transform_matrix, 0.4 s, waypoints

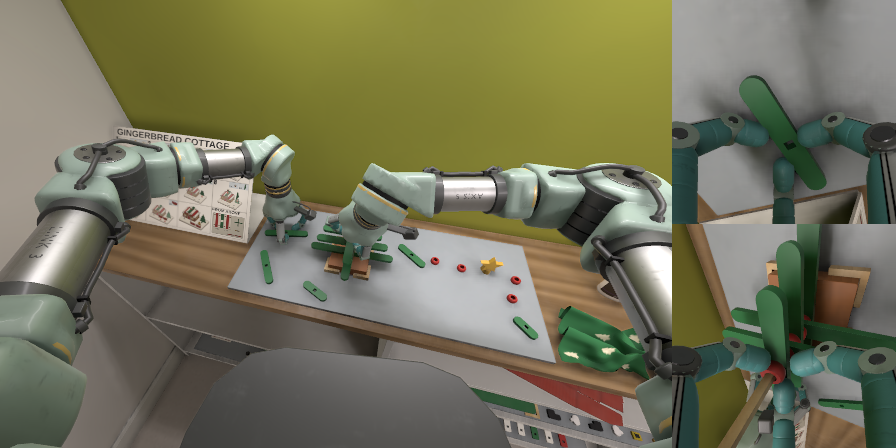R 513 14 109, 45 18 -88, -74 63 -24, 20, tips 0 -21 132, 12 7 131, -16 9 133. L 588 194 9, 0 0 -100, -100 -7 0, 27, tips 0 21 133, 19 -11 133, -19 -11 133. Base. Camera 106 9 566, 69 7 -72, 11 -99 0
right matrix: -0.509 -0.736 0.446 0.513 -0.753 0.632 0.183 0.014 -0.416 -0.243 -0.876 0.109; gripper: 0.020; thumb: 0.000 -0.021 0.132; index: 0.012 0.007 0.131; middle: -0.016 0.009 0.133
left matrix: 0.069 -0.998 0.001 0.588 -0.998 -0.069 0.001 0.194 -0.001 -0.001 -1.000 0.009; gripper: 0.027; thumb: 0.000 0.021 0.133; index: 0.019 -0.011 0.133; middle: -0.019 -0.011 0.133
base: 0.000 0.000 0.000

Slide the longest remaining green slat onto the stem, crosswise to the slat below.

right matrix: -0.509 -0.736 0.446 0.501 -0.753 0.632 0.183 0.007 -0.416 -0.243 -0.876 0.123; gripper: 0.038; thumb: 0.000 -0.029 0.132; index: 0.022 0.013 0.132; middle: -0.024 0.014 0.133
left matrix: 0.070 -0.998 -0.003 0.587 -0.998 -0.070 0.003 0.196 -0.003 0.003 -1.000 0.006; gripper: 0.009; thumb: 0.000 0.018 0.129; index: 0.014 -0.008 0.128; middle: -0.014 -0.008 0.128
